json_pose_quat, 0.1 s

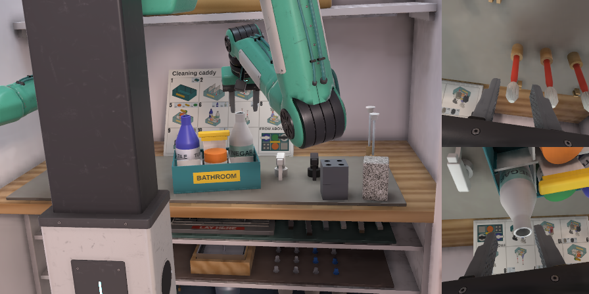R 480 -155 1010, 49 9 -87, -19 98 -1, 48. L 504 232 944, 43 -3 -90, 6 100 -1, 40. Base. Camera -858 -316 1287, 95 16 -28, 15 -99 -5
{"right": {"position": [0.480, -0.155, 1.010], "rotation": [0.255, -0.093, 0.962, 0.020], "gripper": 0.048}, "left": {"position": [0.504, 0.232, 0.944], "rotation": [0.218, 0.026, 0.975, -0.009], "gripper": 0.040}, "base": [0.000, 0.000, 0.000]}

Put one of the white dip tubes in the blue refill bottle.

{"right": {"position": [0.479, -0.209, 1.027], "rotation": [0.268, -0.072, 0.961, 0.013]}, "left": {"rotation": [0.218, 0.027, 0.976, -0.009]}}
